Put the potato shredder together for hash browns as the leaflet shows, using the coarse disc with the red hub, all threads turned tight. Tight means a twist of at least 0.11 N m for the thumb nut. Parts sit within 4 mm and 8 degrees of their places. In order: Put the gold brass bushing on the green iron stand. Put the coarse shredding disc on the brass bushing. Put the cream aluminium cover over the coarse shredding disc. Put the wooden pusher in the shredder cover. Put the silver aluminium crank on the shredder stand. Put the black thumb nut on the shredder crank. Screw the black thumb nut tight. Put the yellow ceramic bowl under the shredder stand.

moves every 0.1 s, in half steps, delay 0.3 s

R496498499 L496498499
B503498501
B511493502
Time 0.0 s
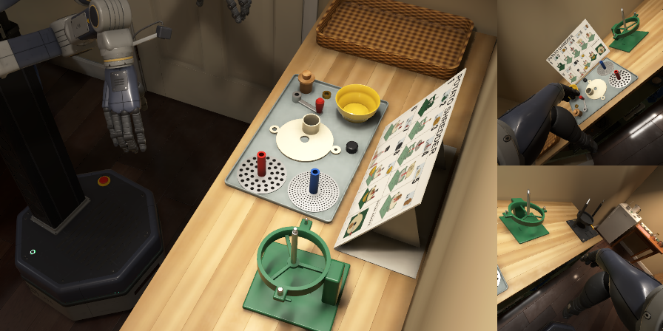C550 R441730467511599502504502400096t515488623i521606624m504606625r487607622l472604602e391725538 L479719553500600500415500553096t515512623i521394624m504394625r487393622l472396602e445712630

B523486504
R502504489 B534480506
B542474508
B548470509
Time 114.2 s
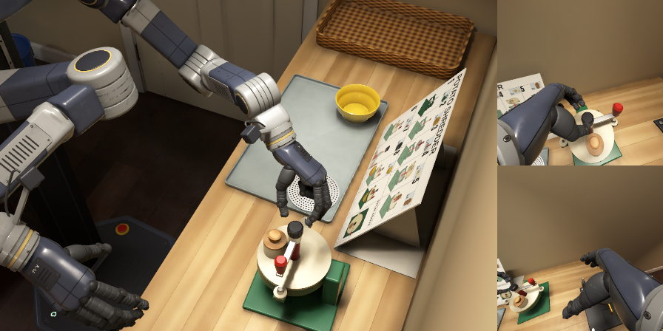C550 R453695357556574537556500417096t515488623i521606624m504606625r487607622l472604602e441662427 L522734412487588454406503534035t515478624i524428625m506428625r490460566l479461560e471727507

Lt500534484m498459484r497411523l491420524
Lt498519487i498484490r500432498l490424498
Lt501506494m499490494l495455482
Lt502503497r501491494l500486488
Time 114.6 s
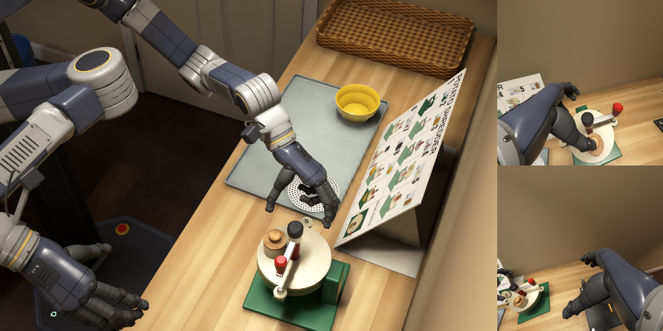C550 R453695357556574537556500417096t515488623i521606624m504606625r487607622l472604602e441662427 L522734412487588454406503534096t514524616i522380614m505385617r486421615l477442600e471727507

L499500504t502497503i500504504m500504504r500501502l502497497
L500502514497498501500t500496502i500502501m500501500
L505506529493494500500t500491506i500505503m500503501
L511514553491486499500t500498501i500502501m500501500
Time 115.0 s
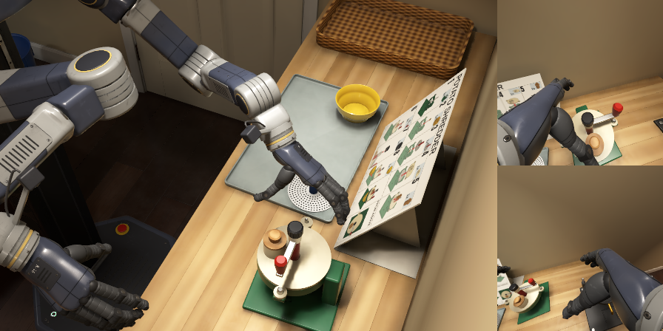C550 R453695357556574537556500417096t515488623i521606624m504606625r487607622l472604602e441662427 L522734412487588454406503534096t515536607i521370607m504370608r487371605l470379588e471727507

L516522575488480500500t500494504i500505503m500504502
L518528590484478499500t500488507i500508505m500506503
L518530600483476501500t500501500i500499500m500499500
L520532604483476501500t500497502i500501501m500500501e437548552
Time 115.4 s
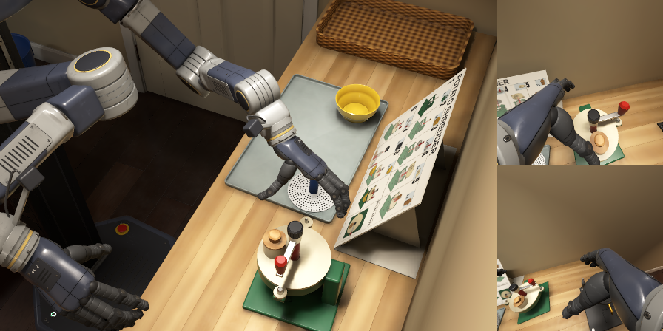C550 R453695357556574537556500417096t515488623i521606624m504606625r487607622l472604602e441662427 L524736420490586449404505527096t515529612i521375611m504373610r487374609l471379588e466734515

L522532602484476499500t500509495i500495498m500498501e434542546
L520532601482474498500m500500501e429536535
L520532601482474498500
L520532601482474498500
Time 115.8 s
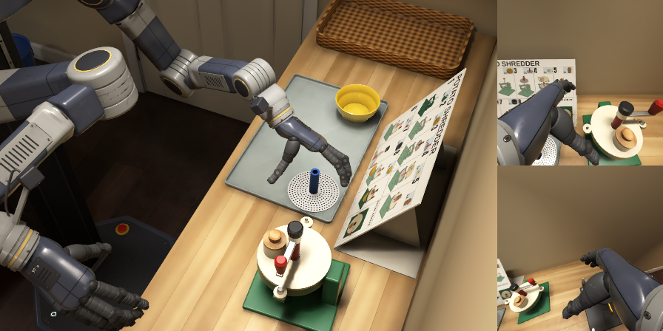C550 R453695357556574537556500417096t515488623i521606624m504606625r487607622l472604602e441662427 L529743441501578438401508508096t515525615i521378613m504375612r487374609l471379588e451745526

L520532601483474496500
L520532601485476497500
L520532601483476496500
L520532601483474496500
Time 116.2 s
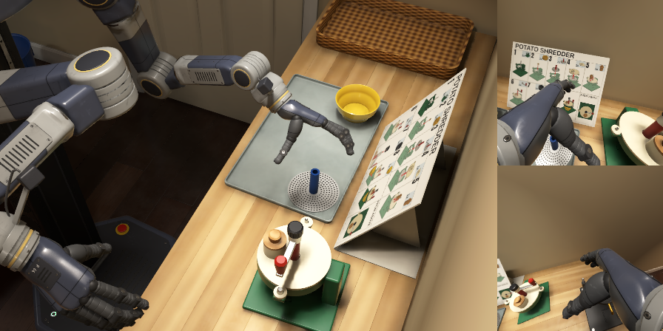C550 R453695357556574537556500417096t515488623i521606624m504606625r487607622l472604602e441662427 L534750463515569429401509488096t515531611i521375612m504375613r487374609l471379588e435751530

L520532601484474495500
L521532600484474495500
L519532599484474495500
L519532599484474492500
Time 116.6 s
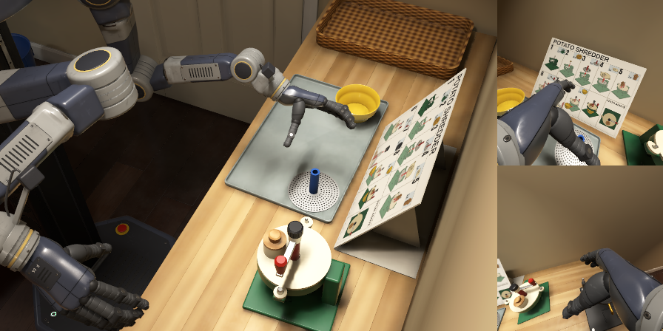C550 R453695357556574537556500417096t515488623i521606624m504606625r487607622l472604602e441662427 L540756485531559426406509468096t515531611i521375612m504375613r487374609l471379588e424753530

L518534600485474490500
L520532601487474491500
L519532599487474491500
L519532599486474488500
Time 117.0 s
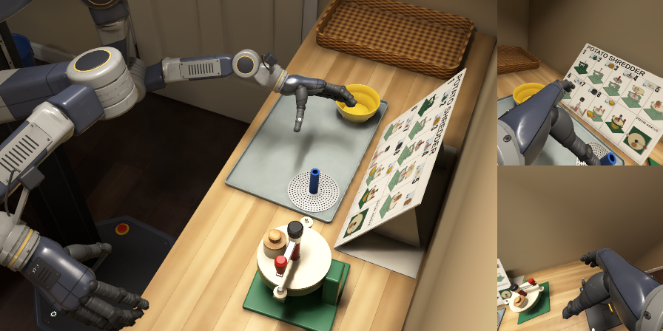C550 R453695357556574537556500417096t515488623i521606624m504606625r487607622l472604602e441662427 L545763507548548427414509449096t515531611i521375612m504375613r487374609l471379588e420753529

L519532599486474488500
L519532599486474488500
L523534594486474488500
L532536568488478492500
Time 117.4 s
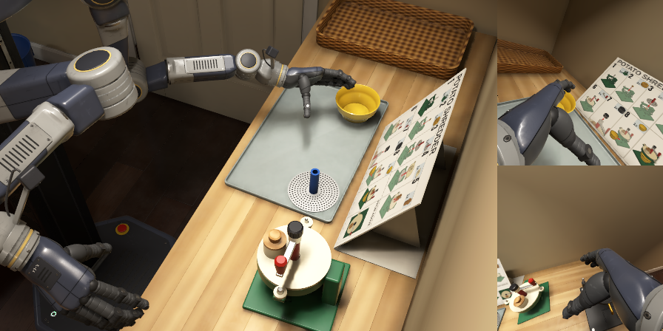C550 R453695357556574537556500417096t515488623i521606624m504606625r487607622l472604602e441662427 L550770529565536433426509433096t515531611i521375612m504375613r487374609l471379588e422753530

L539538540492484495500
L536528511496490495500
L524516492
hold
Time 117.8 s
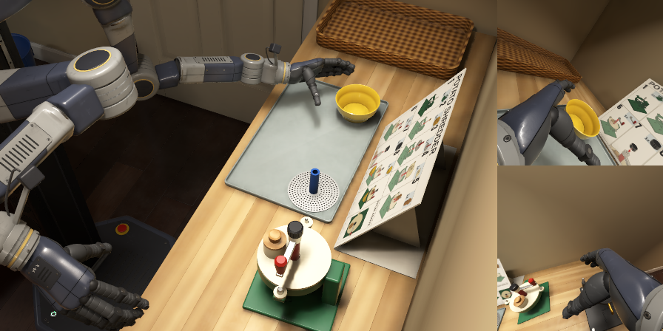C550 R453695357556574537556500417096t515488623i521606624m504606625r487607622l472604602e441662427 L557778547578526442439506421096t515531611i521375612m504375613r487374609l471379588e431752532

L499498497
hold
hold
hold
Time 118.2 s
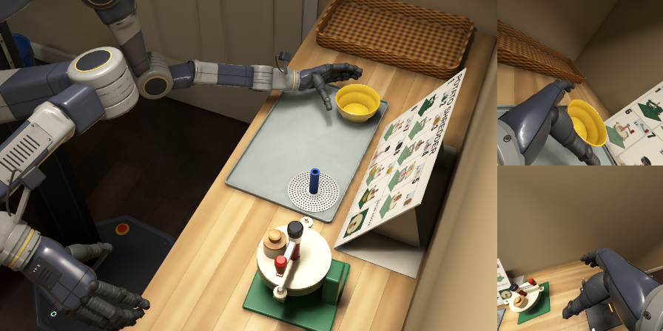C550 R453695357556574537556500417096t515488623i521606624m504606625r487607622l472604602e441662427 L562782547580524445442507419096t515531611i521375612m504375613r487374609l471379588e435751531

hold
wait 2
L498498499
hold
hold
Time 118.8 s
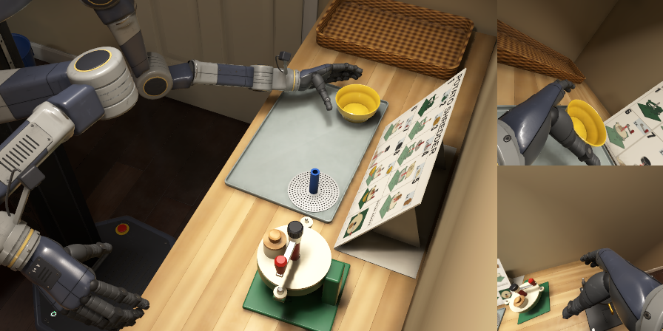C550 R453695357556574537556500417096t515488623i521606624m504606625r487607622l472604602e441662427 L562781546580524445442507419096t515531611i521375612m504375613r487374609l471379588e435751531

hold
L502500497
L510504492
L520512484
L526516479
L528516480
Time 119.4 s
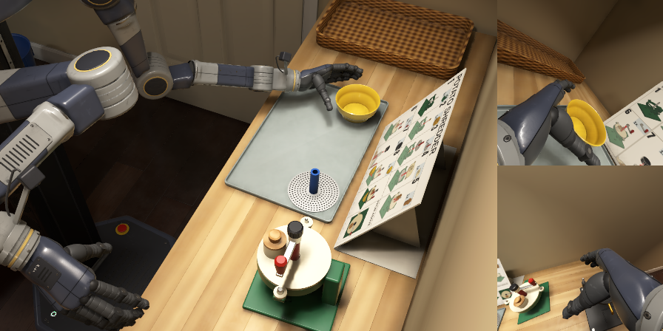C550 R453695357556574537556500417096t515488623i521606624m504606625r487607622l472604602e441662427 L563782546580524445442507419096t515531611i521375612m504375613r487374609l471379588e437751530

L525516480t500496502i500506504m500504503r500504503l500500501
L520512484502500501500t500490507i500514510m500512509r500512509l501507507
L512508489t500501500i500514509m500512509r500512509l501508508
L505504496i500514508m500513508r500512508l501510509
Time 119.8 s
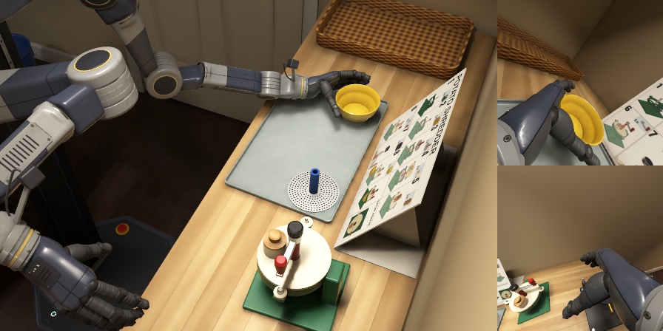C550 R453695357556574537556500417096t515488623i521606624m504606625r487607622l472604602e441662427 L569786542580524445442507419096t515531611i521375612m504375613r487374609l471379588e445748528

Lt500503498i499504502m500501500r500508504l500509507
Lt500490505i499504501m500499498l500506504
Lt501481509i498506501m500500498l500501501
L497502498t501481508i498507502m500503500l500501501
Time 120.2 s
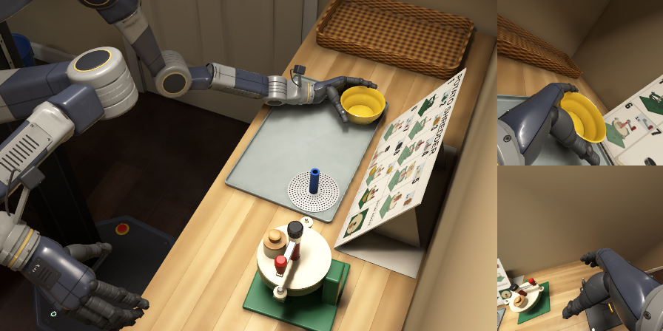C550 R453695357556574537556500417096t515488623i521606624m504606625r487607622l472604602e441662427 L572787540580524445442507419096t515531612i522388621m504389623r487388619l472388597e448747528

Li498511504m500506502r500502501l500504503
Lt500490503i498514506m500506503r500504502l500508505
Lt499489503i498518507m500506503r500506501l500506503
Lt499487503i498519506m500507503r500506501l500504502
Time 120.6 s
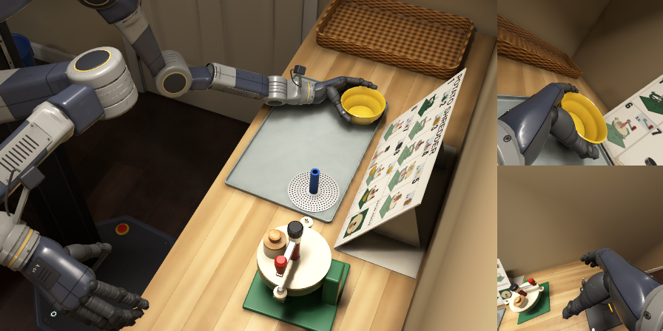C550 R453695357556574537556500417096t515488623i521606624m504606625r487607622l472604602e441662427 L572787540580524445442507419096t516516620i522388621m504389621r487391620l472392600e448747528

Lt499486503i497518505m501509503r500505500l500502501
Lt498486503i496508502m502514503r500504501l500502502
Li496509502m502515503r501505501l500503502
Lt497485502m502515502
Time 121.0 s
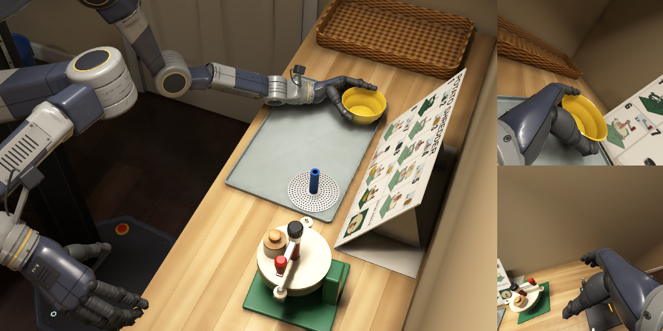C550 R453695357556574537556500417096t515488623i521606624m504606625r487607622l472604602e441662427 L571787540580524445442508419096t517512622i524398626m503390624r487397621l472399604e448747528

Lt497485503i495507501
L497504498
L496498499
L491488499
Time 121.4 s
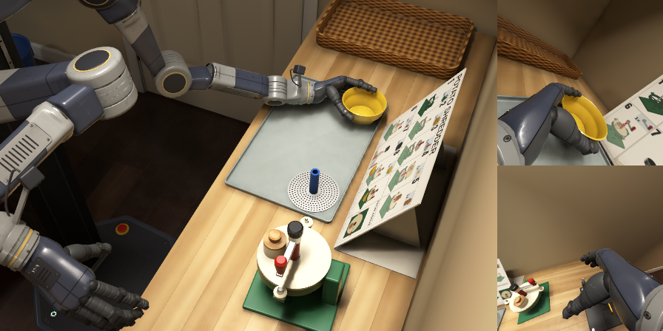C550 R453695357556574537556500417096t515488623i521606624m504606625r487607622l472604602e441662427 L571787540580524445442508419096t517513622i524399626m503391624r487398622l472402606e448747528

L487474501
L485462505t497486502i495505501m504513502r501504501
L487464506t498488502i501506501
L489474502t498490502
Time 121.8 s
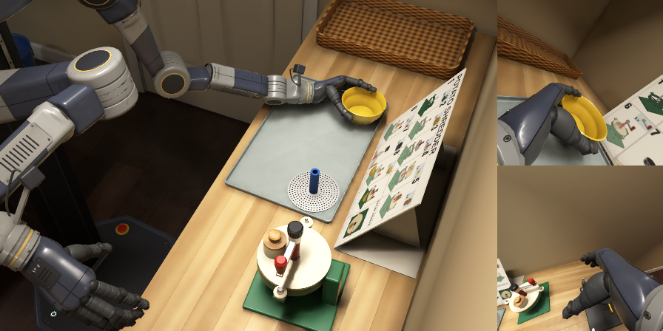C550 R453695357556574537556500417096t515488623i521606624m504606625r487607622l472604602e441662427 L571786540580525445442507419096t515513622i522402626m503392625r487398622l472402606e444749528

L494484501t498492502i502504501m502513502
Lt498493501i500499500
Li499497499
Lt499493501r501503501
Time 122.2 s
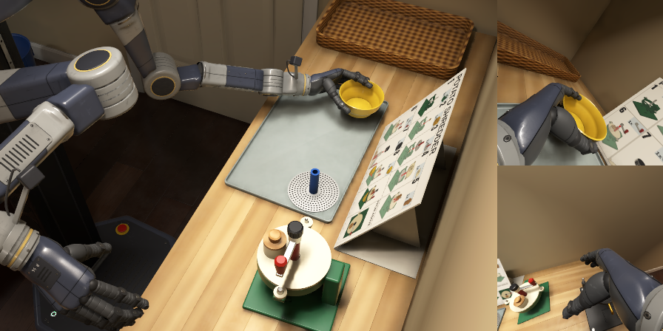C550 R453695357556574537556500417096t515488623i521606624m504606625r487607622l472604602e441662427 L568780541580525445442507419096t515513622i521409627m505391625r488398622l472402606e440750529

Lm501511501
Lt500495501i500499500m501510501
L495496497t500496500m501509501r500502501
L487496491498502499500t500497500m501511501
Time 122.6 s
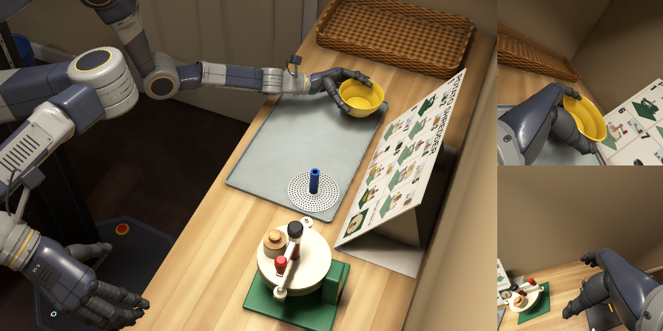C550 R453695357556574537556500417096t515488623i521606624m504606625r487607622l472604602e441662427 L569780541580525445442507419096t515513622i520407627m505391625r488398622l472402606e440750529

L475496484498506499500t499496501m501512502
L456496472501512498500t499492502i500503501m501513502r500501500
L439494458501516498500t499488503i500505501
L428492449498518499500t500488502m500512501
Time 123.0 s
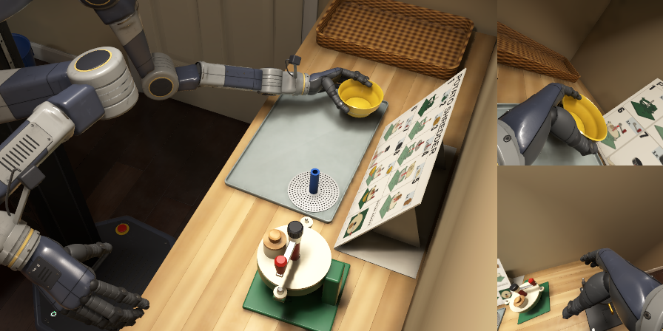C550 R453695357556574537556500417096t515488623i521606624m504606625r487607622l472604602e441662427 L567780539579524444441506420096t515513621i520406627m505391625r488398623l472402606e437751529

L425492446497520498500t500489502i500503500m500514501r500502501l500501500
L425494444499520497500t500492501i500500499m501512501r501503501
L428496441499520497500t499494501r501504501
L431496441499522497500t499495501i500498500r501502501
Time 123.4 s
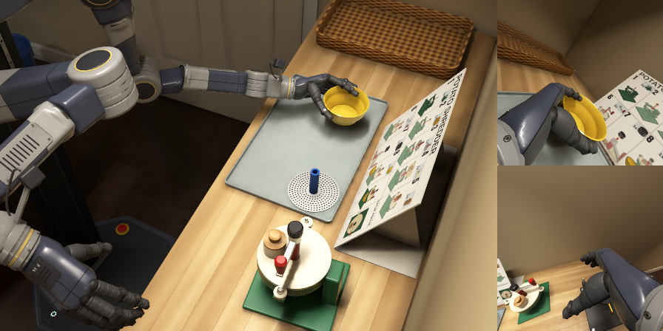C550 R453695357556574537556500417096t515488623i521606624m504606625r487607622l472604602e441662427 L554779530572524435432507427096t515511622i520411628m505390624r487397622l472402606e423753528

L432494439499522497500t498496501i500497500m501512502r500502500
L434496436498522499500t499497501i500497500r500501500
L436496434498522499500m500513502
L438496431498522499500
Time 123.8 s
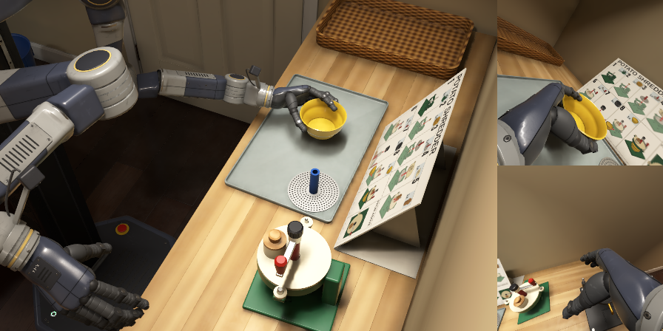C550 R453695357556574537556500417096t515488623i521606624m504606625r487607622l472604602e441662427 L538778516561522424422508438096t516512622i520410627m505390624r488397623l473403606e410753525

L441498430500522500500m501511502
L444498428501522498500t499499499i500497499m501510501r501500500
L447498427499520497500t499500499i500496499m501509501r500499500
L451500425498520499500t499501499i500496499m500508501r500498499
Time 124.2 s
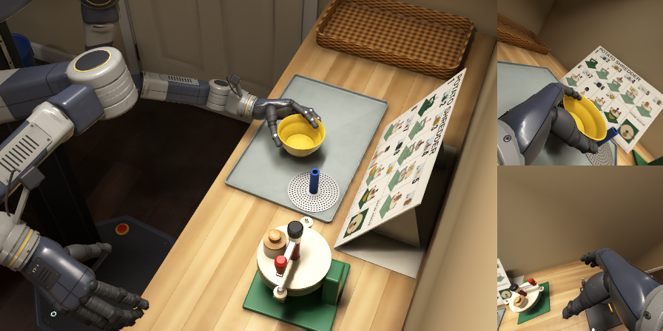C550 R453695357556574537556500417096t515488623i521606624m504606625r487607622l472604602e441662427 L524778501549522415413507452096t515513622i521408627m504390624r487397622l473403606e400751523

L457500424500520500500t500497501i500499500m500509502r500499500
L462500423500518500500t501491503i500504501m501510502
L468500422500516500500t501484503i500509501m501511501r500502500
L475502421500514500500t501486503i500506501r500501500
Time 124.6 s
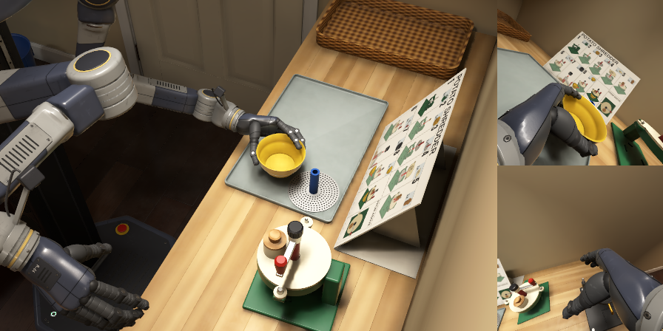C550 R453695357556574537556500417096t515488623i521606624m504606625r487607622l472604602e441662427 L512778484535522409406508466096t514516621i521404626m504392625r487396622l473403606e395750524

L479502422500514500500t500490502l500500501
L485502424500512500500t499495501i500498500m501513502r500503501
L493500424500510500500t498496501r500503501
L497502424500508500500i500498499
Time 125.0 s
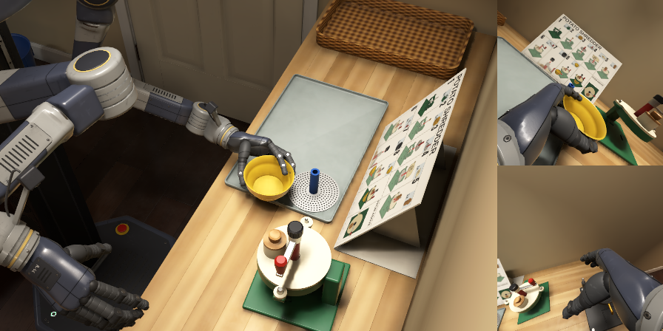C550 R453695357556574537556500417096t515488623i521606624m504606625r487607622l472604602e441662427 L506778467524522406403508477096t516511623i521411627m503389624r487395622l473403606e396750526

L499502425498508499500m502514502
L499502428498508499500t499495501i500498500m502512502r500501500
L500502431500508500500t500498500i500497500m502511502
L499502447t500500499i500496499m501510501
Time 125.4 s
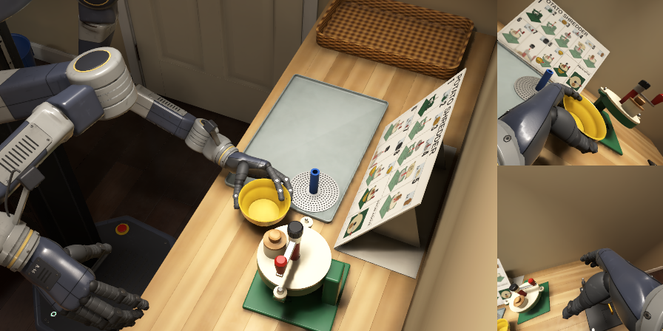C550 R453695357556574537556500417096t515488623i521606624m504606625r487607622l472604602e441662427 L504779449517521404402508484096t515512622i521409627m503390624r487396622l473403606e404752528

L500500467502504501500t500501499i500497499m501509501r501500500
L498498484t499497501i500499500m501511502
Lt500492502i500503500
Lt500488503i500505501m501510501r500501500
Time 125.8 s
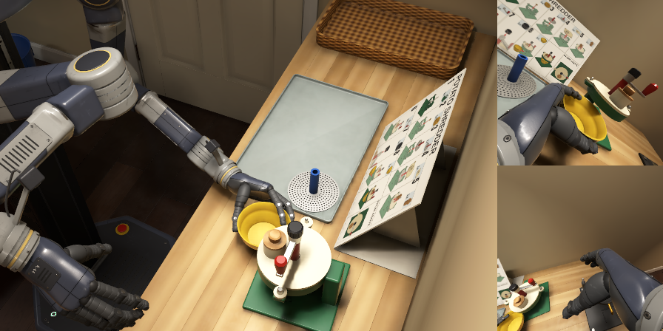C550 R453695357556574537556500417096t515488623i521606624m504606625r487607622l472604602e441662427 L504780436513521403401508489096t515514621i521406626m504392624r487397622l473403606e414753530

Lt501489503
Lt500494501i500500501m501511501
Lt500496501i500498500
Lm501510502
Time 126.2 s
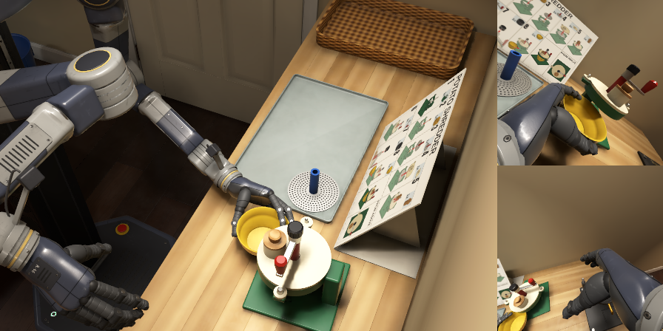C550 R453695357556574537556500417096t515488623i521606624m504606625r487607622l472604602e441662427 L504780435512522403401507490096t515513622i521409627m504391625r488396622l473403606e415753530

Lt499494501i500500499m501513501r500502500
Li500501500m501513502
Lm501511501
Lt499496501i500499500r500503501
Lm501510502
Lm501511502
Li500499500m501511502
Lt500496501m501510502r500501500
Lt500497500i500499500m501510501
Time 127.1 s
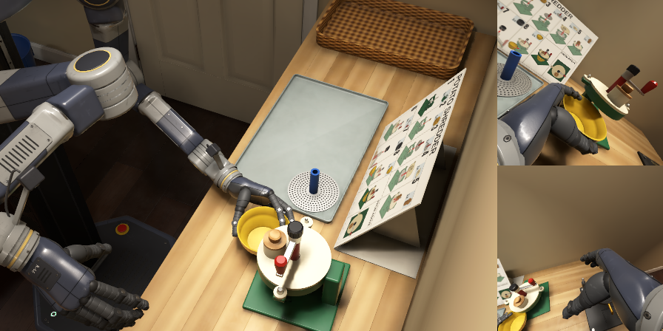C550 R453695357556574537556500417096t515488623i521606624m504606625r487607622l472604602e441662427 L505780435512522403401507490096t515513622i521407627m504391625r487397622l473403606e415753530

Li500499500
Lt499498500
Lt499495501m501511501r500502500
Lt499491502i500504500m501512501
Lt499488503i500505501
Li500504500r500502500
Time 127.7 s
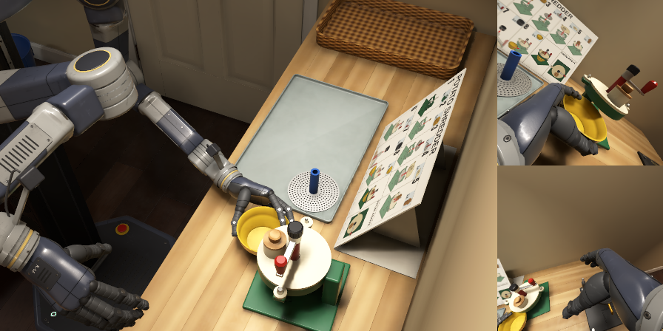C550 R453695357556574537556500417096t515488623i521606624m504606625r487607622l472604602e441662427 L505780435512522403401507490096t515514621i521406627m504392625r487398622l473403606e415753530

Lt499491502m501512502r500503501
Lt500492502i500499500
Lt500494501m501511502e497500493
Lt500496501i500497500r501502501
L496498502t499497500i500497499m501511501
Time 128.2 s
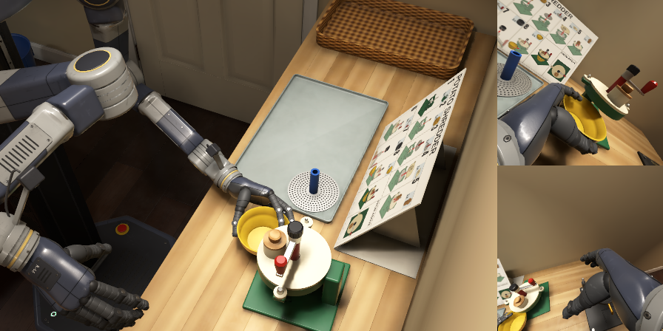C550 R453695357556574537556500417096t515488623i521606624m504606625r487607622l472604602e441662427 L505780435512522403401507490096t515513622i521411627m504391624r487398622l473403606e415753530

hold
Lm502511502
Lr500501500
Lt499495501i500501500m501511501
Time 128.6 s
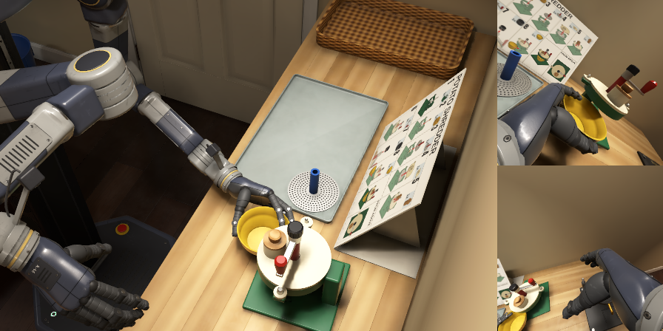C550 R453695357556574537556500417096t515488623i521606624m504606625r487607622l472604602e441662427 L504780435512522403401507490096t515514622i521407627m504391624r487398622l473403606e414753529

Lm501511501
Lt500495501m501510501r500502500e498498492
hold
hold
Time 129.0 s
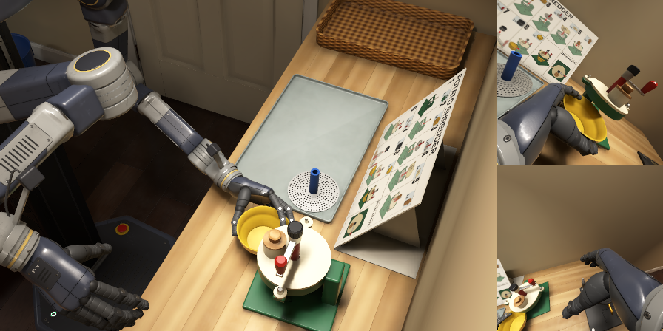C550 R453695357556574537556500417096t515488623i521606624m504606625r487607622l472604602e441662427 L505780435512522403401507490096t514514621i521407626m504392625r487398622l473403606e414753529

Lt500496501i500499500m501509501
Le497502491
Lm501510501
hold
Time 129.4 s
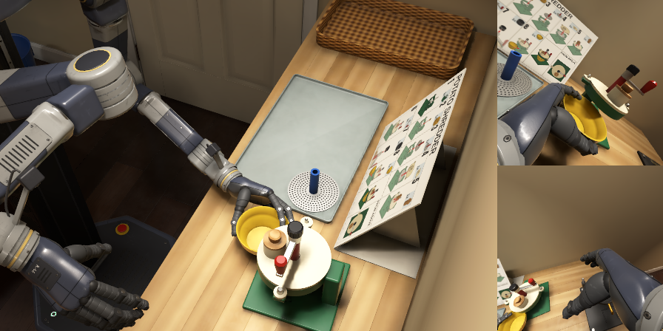C550 R453695357556574537556500417096t515488623i521606624m504606625r487607622l472604602e441662427 L504780435512522403401507490096t515514621i521407626m504392625r487398622l473403606e414753529

L498498499e494500487
L501500491498498499500e493500471
L500504478
L504508462497500498500
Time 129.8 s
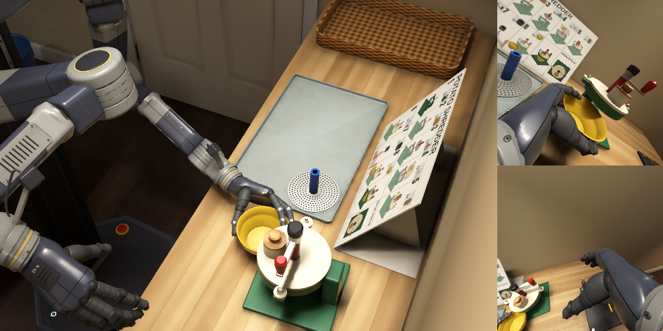C550 R453695357556574537556500417096t515488623i521606624m504606625r487607622l472604602e441662427 L505780435512522403401508490096t515514621i521406626m504392625r487399622l473403606e414753528

L511508450
L512508441496500495500t499495501i499501500
L514508445
L521506454497500498500
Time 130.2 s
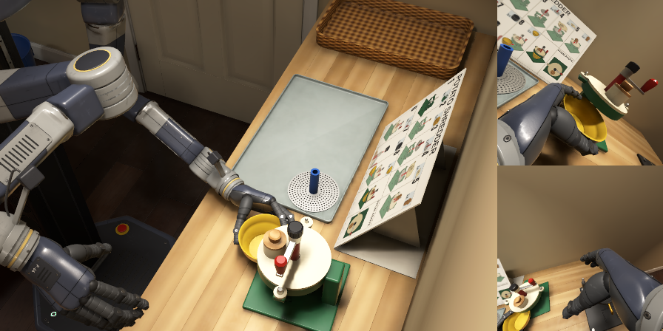C550 R453695357556574537556500417096t515488623i521606624m504606625r487607622l472604602e441662427 L506781427512520403401509489096t515514621i521406626m504392625r487399622l473403606e413752515

L526502464
L528500475
L528500483
L527500489
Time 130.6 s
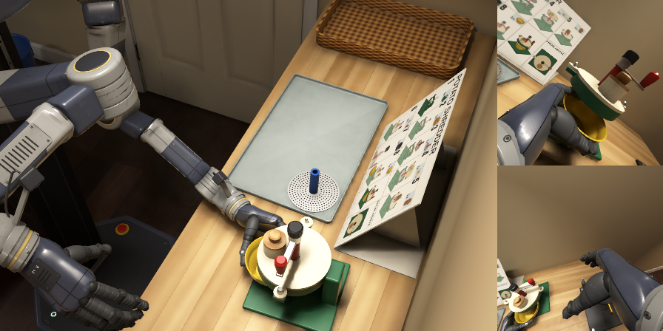C550 R453695357556574537556500417096t515488623i521606624m504606625r487607622l472604602e441662427 L511783416512517402401511489096t515514621i521407626m504392625r487399622l473403606e419748500

L524500492i501499500m501509501
L520500494
L518498495
L511498498
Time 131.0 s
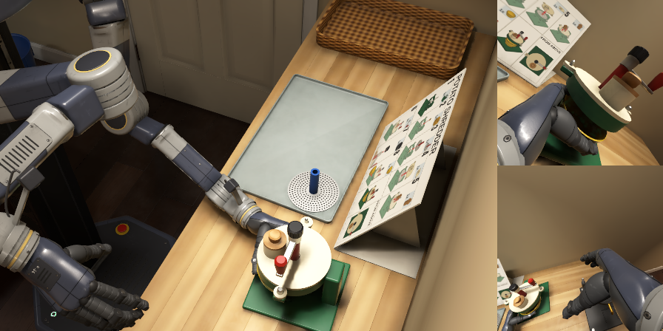C550 R453695357556574537556500417096t515488623i521606624m504606625r487607622l472604602e441662427 L517784412512517402401511490096t515514621i521407626m504392625r487399622l473403606e425746494

hold
hold
hold
hold
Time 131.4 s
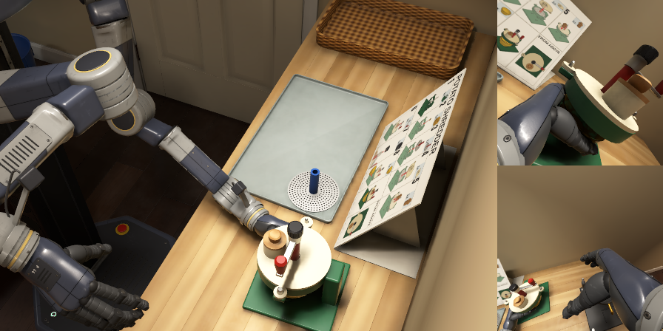C550 R453695357556574537556500417096t515488623i521606624m504606625r487607622l472604602e441662427 L520784411512517402401511489096t515514621i522406626m504392625r487399622l473403606e429744492

L496500502
L497502501
L497502501
L499500502
hold
Lt500496501i499500500m501508501
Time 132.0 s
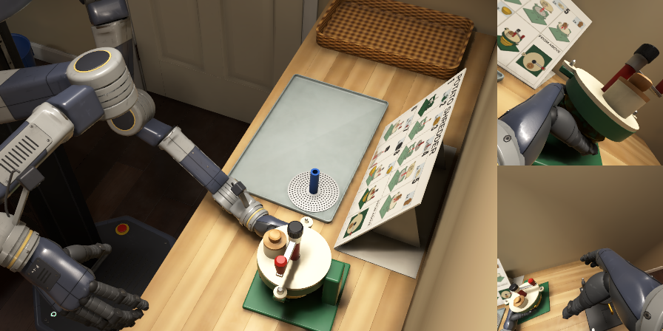C550 R453695357556574537556500417096t515488623i521606624m504606625r487607622l472604602e441662427 L520785411512517402401510489096t515514621i522406626m504392625r487399622l473403606e429744492

L499494502496500499500t500499500i499500500m500503500r500501500
L499490502489500498500t500501500i500499500m500499500r500499500l500499500
L499486502487500498500t500502499i501498500m500498499r500498500l500498499
L499488502488500500500t500503498i501496500m500497498r500497500l500497499
